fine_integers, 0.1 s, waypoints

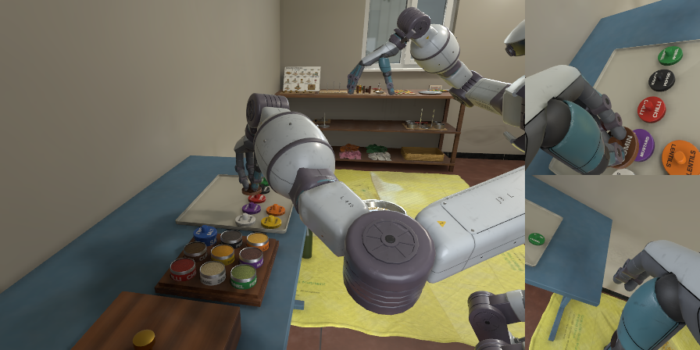R 591 -363 1117, 0 0 -100, 100 0 0, 119, tips 21 -14 152, 30 130 154, 6 130 155. L 839 151 906, 0 0 -100, -84 54 0, 4, tips 22 -45 153, 34 -68 154, 9 -70 155. Base. Camera 439 960 1265, 39 -85 -35, -91 -40 -2
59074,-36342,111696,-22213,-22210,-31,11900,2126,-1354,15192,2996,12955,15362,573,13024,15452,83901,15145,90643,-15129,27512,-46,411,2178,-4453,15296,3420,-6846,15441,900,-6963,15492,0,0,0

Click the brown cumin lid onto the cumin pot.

59068,-36351,111705,-22225,-22210,-15,11900,2124,-1353,15192,2996,12954,15362,572,13023,15453,84503,18454,90706,-15183,27509,39,0,2187,-5442,15001,3293,-6348,15257,869,-6420,15273,-17,-41,3
